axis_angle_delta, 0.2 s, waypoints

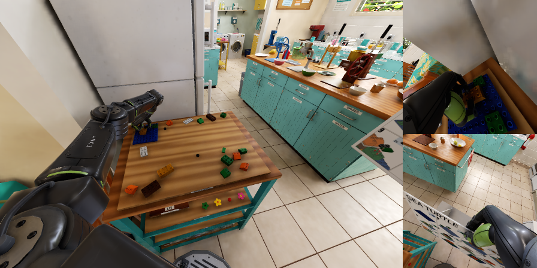R 477 -504 1287, 7 41 -91, 54 -78 -32, 0, tips 15 40 124, 20 53 126, 4 53 125, -12 51 121, -27 51 109. L 513 576 871, 1 3 -100, 65 -76 -2, 9, tips 17 -31 105, 18 -64 106, 6 -45 63, -10 -43 56, -22 -42 51. Base. Head 24 41. Camera 96 27 1363, 69 30 -66, 40 -92 0

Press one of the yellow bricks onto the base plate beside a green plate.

right position: 0.3 0.4 0.1; rotation: -0.66 0.75 0.12 0.2; gripper: 0.0; thumb: 0.3 2.0 -0.9; index: -0.1 -1.3 -0.6; middle: 0.0 -0.1 -0.1; ring: 0.0 -0.3 -0.1; little: 0.0 0.0 0.0
left position: 0.0 0.2 0.2; rotation: -0.68 0.64 -0.37 1.3; gripper: 0.8; thumb: 0.0 0.0 0.0; index: 0.0 0.1 0.0; middle: 0.0 0.0 0.0; ring: 0.1 0.1 0.1; little: 0.1 0.0 0.0
base: 0.0 0.0 0.0
head: -0.5 0.0
